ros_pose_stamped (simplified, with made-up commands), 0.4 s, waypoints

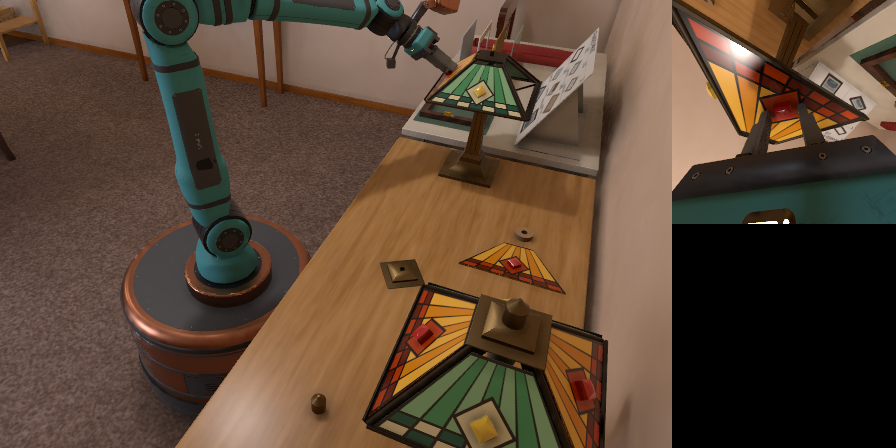R 385 567 292, 71 43 -56, -70 52 -50, 37. Base. Camera 1061 -620 809, -53 58 -62, 74 68 1
pose: {position: {x: 0.3849, y: 0.5666, z: 0.2923}, orientation: {x: -0.491, y: 0.733, z: -0.025, w: 0.470}}
gripper: {position: 0.0372}
base: {forward: 0.0000, left: 0.0000, turn_left: 0.000}

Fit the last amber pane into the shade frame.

pose: {position: {x: 0.3771, y: 0.5048, z: 0.3158}, orientation: {x: -0.444, y: 0.778, z: -0.012, w: 0.445}}
gripper: {position: 0.0476}
base: {forward: 0.0000, left: 0.0001, turn_left: 0.000}
